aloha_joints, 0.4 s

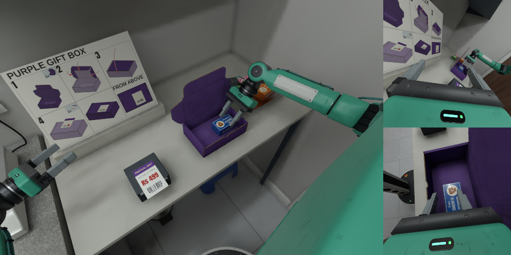R joints 0 49 -3 92 87 -80 99, 483 -415 979, 10 62 -78, 99 -16 0, 50. L joints 24 20 -16 81 -74 65 -55, 657 113 1124, 25 -97 -7, -89 -25 38, 110. Torso joints 875. Base. Camera 170 35 1616, 47 -39 -79, -68 -73 -4
[0.416, 0.352, -0.280, 1.417, -1.294, 1.134, -0.967, 1.00, -0.007, 0.848, -0.059, 1.600, 1.510, -1.401, 1.724, 0.45, 0.875, 0.000, 0.000, 0.000]

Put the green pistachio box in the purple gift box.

[0.417, 0.352, -0.281, 1.415, -1.295, 1.134, -0.967, 1.00, -0.066, 0.896, -0.065, 1.719, 1.423, -1.381, 1.832, 0.07, 0.874, 0.000, 0.000, 0.000]
